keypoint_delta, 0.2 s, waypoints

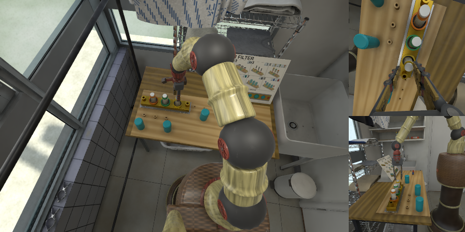R 23 905 588, 0 100 0, -14 0 99, 39. Base. Camera 1070, 0 90 44, 100 0 0

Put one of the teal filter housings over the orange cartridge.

R490490471513500472487500524 B501501500
